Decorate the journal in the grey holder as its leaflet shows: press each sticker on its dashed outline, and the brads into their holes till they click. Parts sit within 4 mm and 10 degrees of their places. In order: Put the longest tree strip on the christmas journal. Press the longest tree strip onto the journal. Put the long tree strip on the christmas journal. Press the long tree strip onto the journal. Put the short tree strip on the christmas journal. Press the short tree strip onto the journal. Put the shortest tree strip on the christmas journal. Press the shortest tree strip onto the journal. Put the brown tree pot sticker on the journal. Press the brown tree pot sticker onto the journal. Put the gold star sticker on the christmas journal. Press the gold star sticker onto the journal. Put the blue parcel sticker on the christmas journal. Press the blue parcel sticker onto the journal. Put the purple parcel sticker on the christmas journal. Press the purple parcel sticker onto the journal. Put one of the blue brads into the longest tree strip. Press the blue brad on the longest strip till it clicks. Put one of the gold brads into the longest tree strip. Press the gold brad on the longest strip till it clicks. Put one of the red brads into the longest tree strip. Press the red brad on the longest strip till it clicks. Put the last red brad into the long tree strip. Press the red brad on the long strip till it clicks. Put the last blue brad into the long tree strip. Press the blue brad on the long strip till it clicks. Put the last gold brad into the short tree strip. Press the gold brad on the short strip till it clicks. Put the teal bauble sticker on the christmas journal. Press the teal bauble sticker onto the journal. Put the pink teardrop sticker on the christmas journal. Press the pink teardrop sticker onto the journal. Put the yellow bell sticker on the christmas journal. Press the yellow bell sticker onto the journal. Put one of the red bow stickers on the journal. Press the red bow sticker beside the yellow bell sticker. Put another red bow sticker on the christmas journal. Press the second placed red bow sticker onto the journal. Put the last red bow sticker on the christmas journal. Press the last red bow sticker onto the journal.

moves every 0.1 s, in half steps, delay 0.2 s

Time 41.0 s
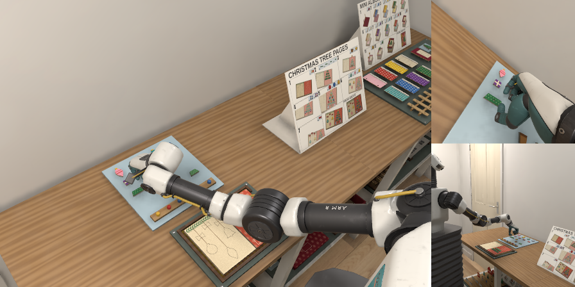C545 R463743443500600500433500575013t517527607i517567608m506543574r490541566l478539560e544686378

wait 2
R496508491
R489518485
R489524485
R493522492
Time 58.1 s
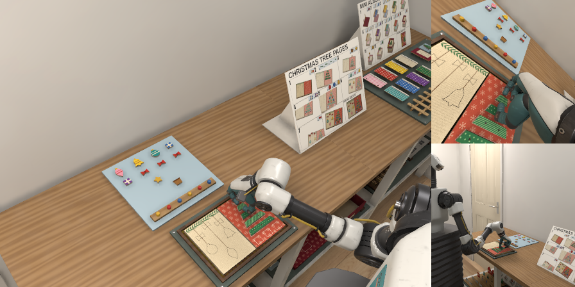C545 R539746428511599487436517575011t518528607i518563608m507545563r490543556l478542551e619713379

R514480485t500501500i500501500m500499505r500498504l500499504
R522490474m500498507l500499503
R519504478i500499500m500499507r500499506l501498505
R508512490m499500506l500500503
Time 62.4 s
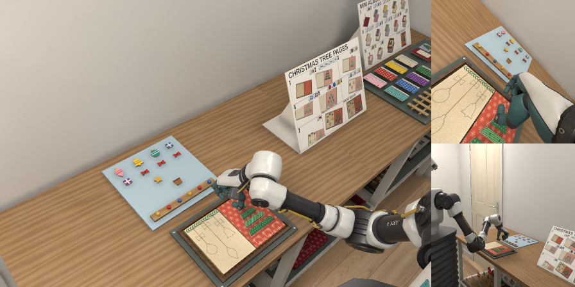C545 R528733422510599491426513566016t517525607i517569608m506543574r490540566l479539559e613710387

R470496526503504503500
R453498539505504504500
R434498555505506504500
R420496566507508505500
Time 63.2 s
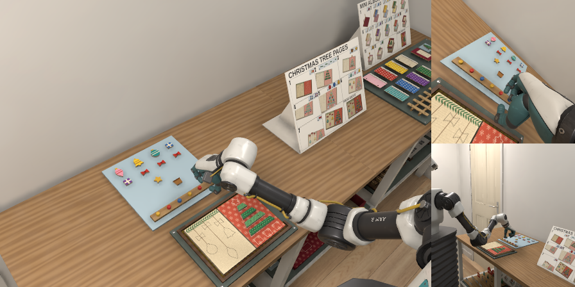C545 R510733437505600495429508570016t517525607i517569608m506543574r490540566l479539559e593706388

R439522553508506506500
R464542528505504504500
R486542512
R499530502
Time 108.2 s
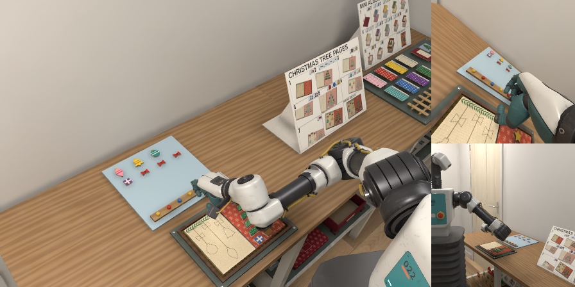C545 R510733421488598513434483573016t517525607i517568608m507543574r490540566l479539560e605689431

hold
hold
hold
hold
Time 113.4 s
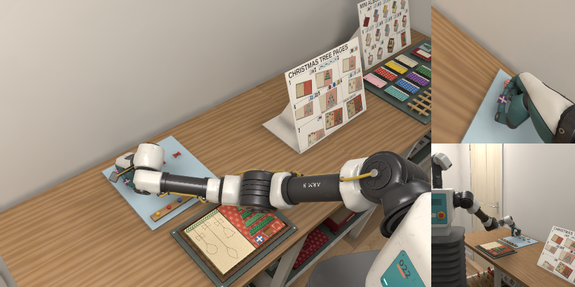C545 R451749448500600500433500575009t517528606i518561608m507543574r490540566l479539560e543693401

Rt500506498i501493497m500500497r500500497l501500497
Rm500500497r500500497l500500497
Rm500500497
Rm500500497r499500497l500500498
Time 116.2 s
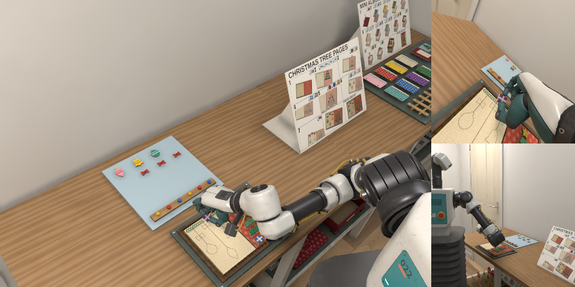C545 R516733405484598510418481555008t518531607i518561608m507545563r490542556l478542551e618698417

R524500479
R509500489
R500500494500500500500
hold
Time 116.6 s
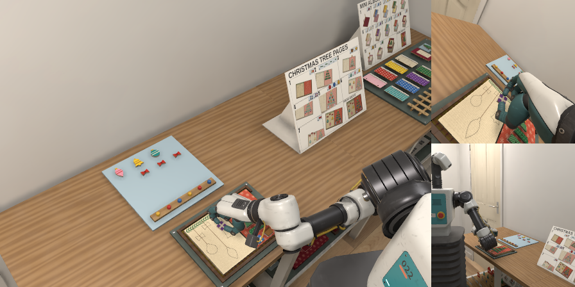C545 R523733401483598510417480553008t518531607i518561608m507545563r490542556l478542551e627700410

hold
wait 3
R496500495
hold
R496500495
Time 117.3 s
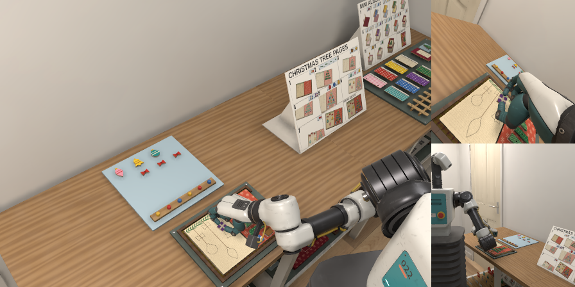C545 R522733401483598510417480553008t518531607i518561608m507545563r490542556l478542551e627701409

R497498497
hold
hold
B498501497
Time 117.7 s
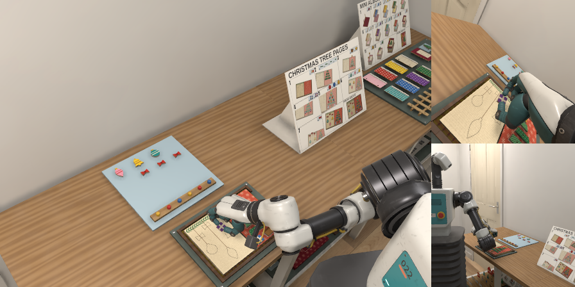C545 R522733401483598510417480553008t518531607i518561608m507545563r490542556l478542551e626701408

B492503485
B483507468
B474512452
B469515442
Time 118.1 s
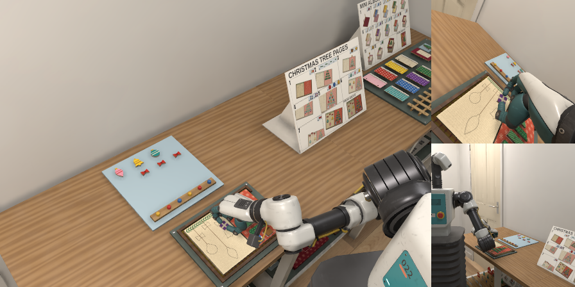C545 R526734403484598511419481555008t518531607i518561608m507545563r490542556l478542551e629701408

Rt499505496r500501500 B468515440
B471513446
B478510459
B488505477
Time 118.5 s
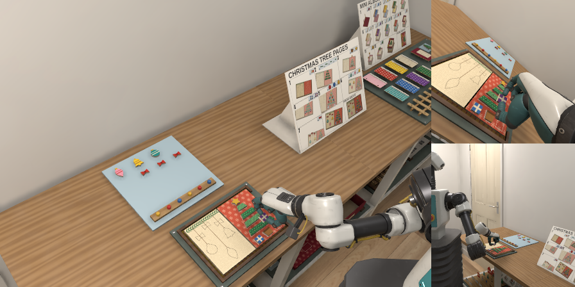C545 R560733412485598514431480569007t517531607i518561608m507545563r490543556l478542551e662701396

hold
hold
hold
hold
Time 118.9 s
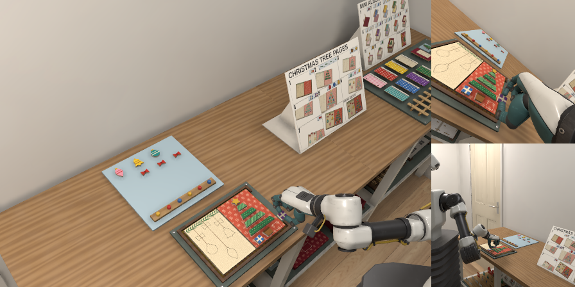C545 R565734413486598514434480572007t517531607i518561608m507545563r490543556l478542551e668702394

hold
hold
hold
hold
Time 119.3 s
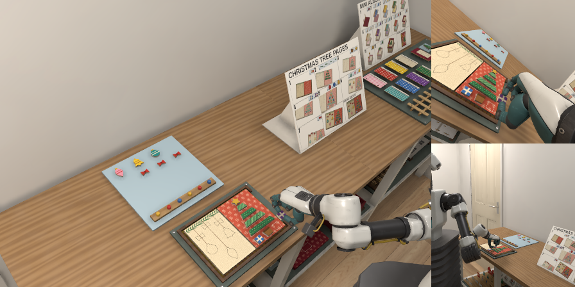C545 R566733413486598514434480572007t517531607i518561608m507545563r490543556l478542551e669701393

R494504498
R492510497
R495528497
R498540496501498498500
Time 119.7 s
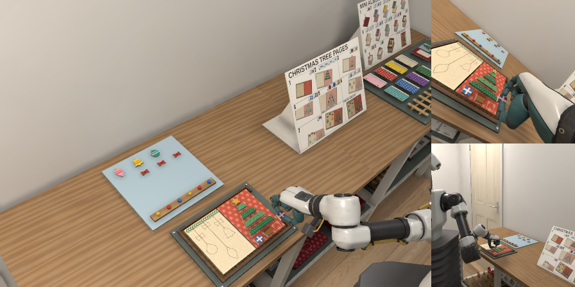C545 R565734413486598514434480572007t517531607i518561608m507545563r490543556l478542551e668702392

R498538496
R497524498500500500500
R496512499
R498504499
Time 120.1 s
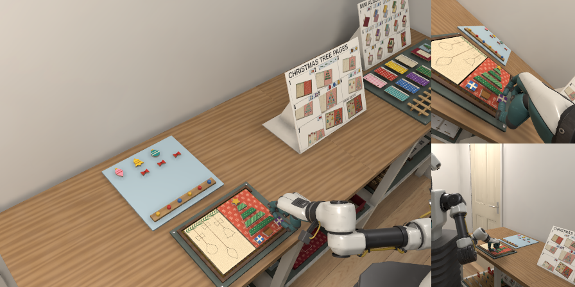C545 R565741413487598514433481572007t517531607i518561608m507545563r490543556l478542551e668704388

hold
hold
hold
R497506498
R498514496500502500500
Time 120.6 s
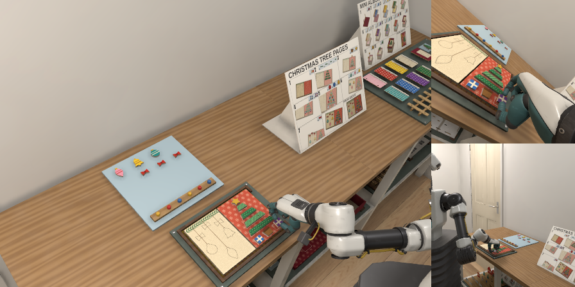C545 R565742413487598514433480572007t517531607i518561608m507545563r490543556l478542551e669704387

R498516496
R498510496t499504498i501495498
R498504499t500501499i501498499
Rt500499500i500501500
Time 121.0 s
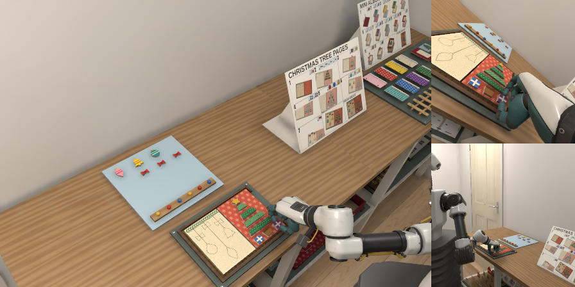C545 R565745413487598514434480572007t517531607i518561608m507545563r490543556l478542551e668705385

Rt500496501i499503500
Rt500495500i499504500
Rt500498500i499504500m500499504r500498503l500499503
Rm500498507r500497504
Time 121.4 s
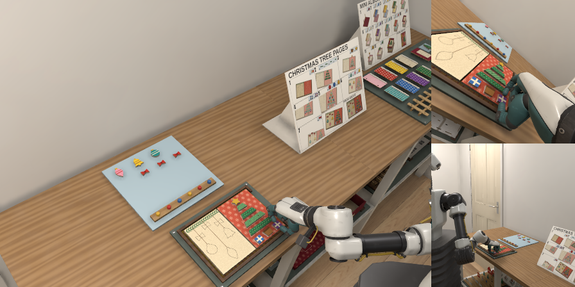C545 R565746413487598514434480573012t517528607i518564608m507545563r490543556l478542551e668705384

Rm500498507r500498506l501498506
Ri500500499m500500506l500499504
R497490501m500500505l500500503
R493484503r500500502l500500502
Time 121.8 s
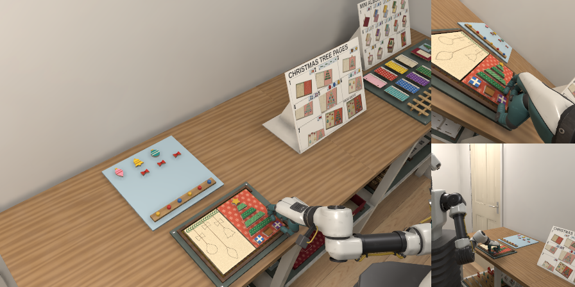C545 R565745413487598514434480572012t517528607i517566608m507543571r490540562l478539556e668705384

R484486516r500500502
R476494525r500500502
R481504521r500500502l501500501
R490512508
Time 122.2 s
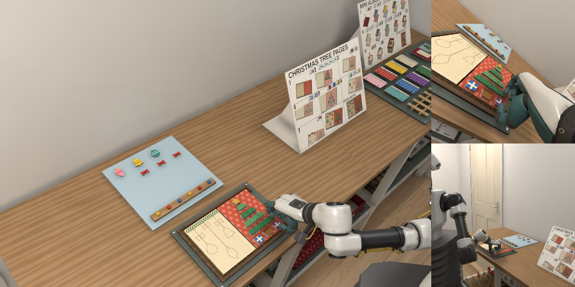C545 R563744416486598514434480572012t517528607i517566607m507543574r490540565l478539558e666704391

R497510498
hold
R498504499t501499501
hold
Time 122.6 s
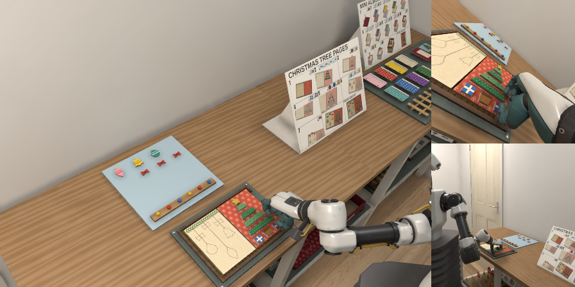C545 R562745417487598514434480572011t516529606i517566607m507543574r490540566l479539559e665704391

Rt502498501
R498498499
R498490499
R494470501t501501501i500499500
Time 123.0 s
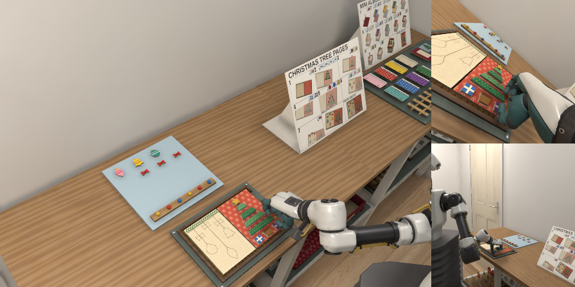C545 R562745417487598514434481572012t517528606i517566607m507543574r490540566l479539559e665704392

R489448505t500504499i501496499m500500498r500500498l500500499
R468446522499500497500t500507498i501494498m500500497r500500497l500500497
R437464547495500494500t499500500i500500501m500501501r500500501l500500501
R411482567491500492500r500500502
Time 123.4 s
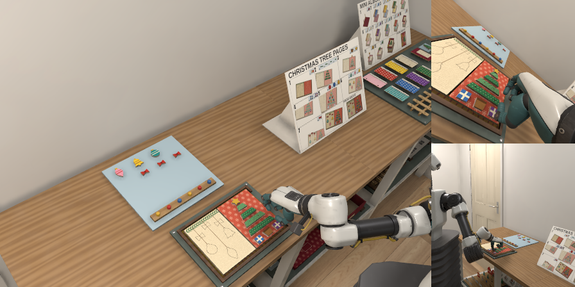C545 R560737419487598514434481573007t518531606i518563607m507543572r490540564l479540558e662701400

R399490577491502492500t500497501l500500502
R400494577491502492500i500501500
R403494575493500493500
R403496575493500493500
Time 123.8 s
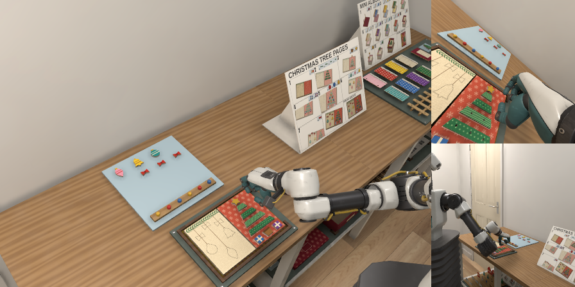C545 R541735434493599507433490574010t518529606i518565608m507544574r490540566l479539560e642700414

R402496576493500493500
R411504567493502493500
R427514554495500494500
R453522533
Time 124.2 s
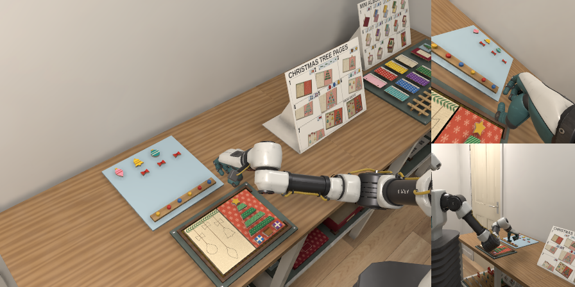C545 R525735447498600502433497574011t518529606i518565608m507544574r490540566l478539560e624702414

R478522514500500500500
R497520501
hold
R502504497
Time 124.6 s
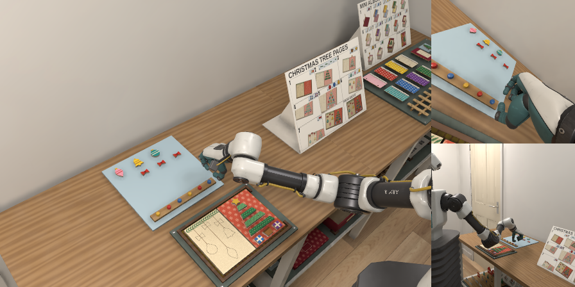C545 R516740454500600500433501575011t518529606i518565608m507544574r490540566l478539560e609702410

hold
hold
hold
hold
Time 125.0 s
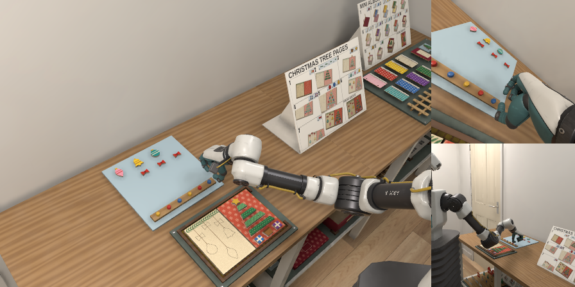C545 R516741454500600500433500575011t518529606i518565608m507544574r490540566l478539560e609703409

hold
R504496498
R506494499
R506494499
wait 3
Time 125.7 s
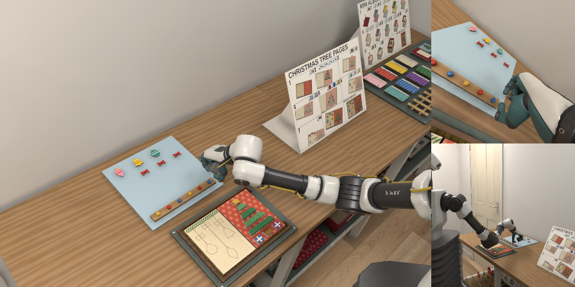C545 R517741454500600500433500575011t518529606i518565608m507544574r490540566l478539560e610703410

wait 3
R494508491
R488520485
R488526485
R494524491
R501520496
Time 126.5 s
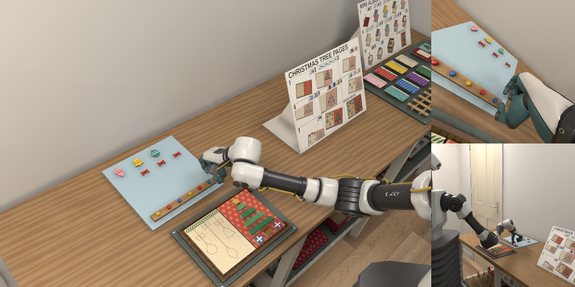C545 R515744452500600500433500575011t518529606i518565608m507544574r490540566l478539560e608704407

R501514498
R503508499
R501500498
hold
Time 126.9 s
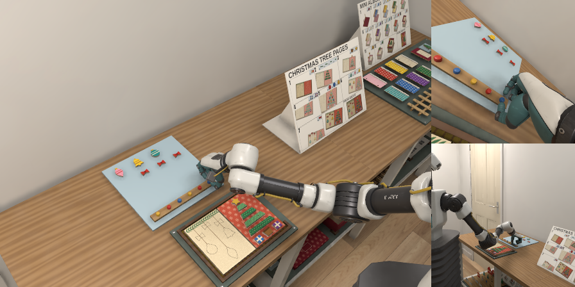C545 R515748452500600500433500575011t518529606i518565608m507544574r490540566l478539560e607705405

Rt500505500i500495500
hold
Ri501495500
Ri500499500
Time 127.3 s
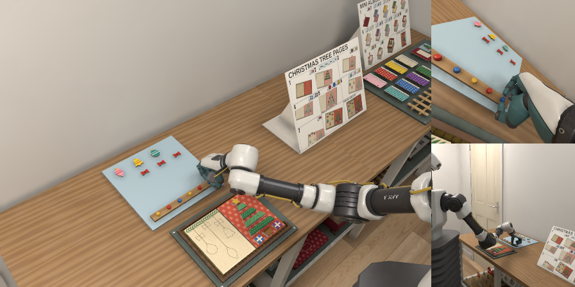C545 R515748452500600500433500575007t518531606i518563608m507544574r490540566l478539560e607705405

Rt500498499i500499499
Rt500500498i500497498m500499498r500500498l500500498
Rt500504497i501493497m500500497r500500497l501500497
Rm500500497r500500497
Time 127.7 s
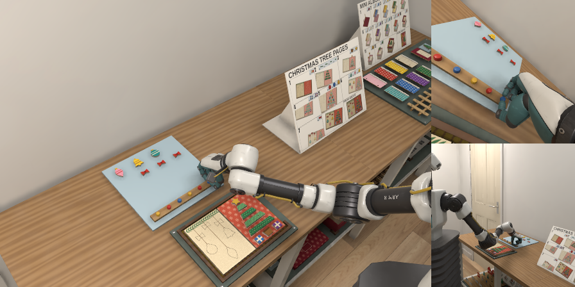C545 R515748452500600500433500575004t518533606i518560607m507544574r490540566l478539559e607705405

Rt501504499i501496499m500500497r500500497l501501498
Rm500500497r500500497l500500498
Rt500502500i500497499m500500497r500500497l500500498
Rt500501500i500498499m500500497r500500497l500500498
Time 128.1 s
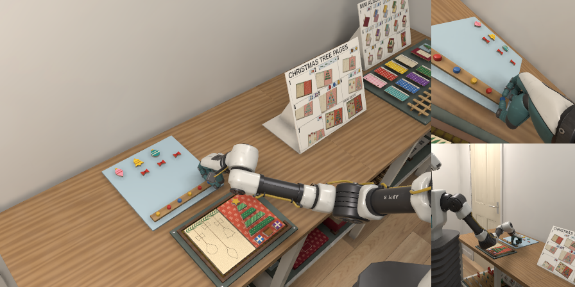C545 R515748452500600500433500575002t518534605i519558607m507544570r490540562l479540556e607705405

Rm500500497r500501498l500501498
Rm500500499l500501499
R501494498r500502500
R501486498
